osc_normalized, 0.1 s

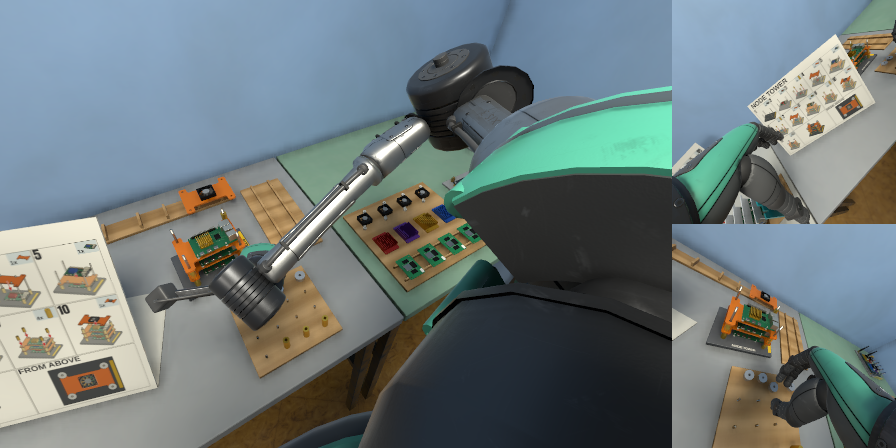R 359 -187 102, 5 -5 -100, 79 -61 7, 23, tips 15 28 124, 23 66 125, 7 66 125, -10 40 66, -22 39 60. L 383 372 313, 0 0 -100, -88 48 0, 96, tips 15 12 123, 21 -106 124, 4 -106 125, -13 -107 122, -28 -104 102. Base. Head -46 46. Camera 74 -58 593, 45 -50 -74, -72 -70 3

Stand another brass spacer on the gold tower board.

[-0.122, 0.027, -0.041, 0.006, -0.003, 0.030, 0.50, 0.000, 0.000, 0.000, 0.000, 0.000, 0.000, 0.000, 0.000, 0.000, 0.000, 0.000, 0.000, 0.000, 0.000, 0.000, 0.000, 0.000, 0.000, 0.000, 0.000, 0.000, -1.00, 0.000, 0.000, 0.000, 0.000, 0.000, 0.000, 0.000, 0.000, 0.000, 0.000, 0.000, 0.000, 0.000, 0.000, 0.000, 0.000, 0.000, 0.000, 0.000, 0.000]
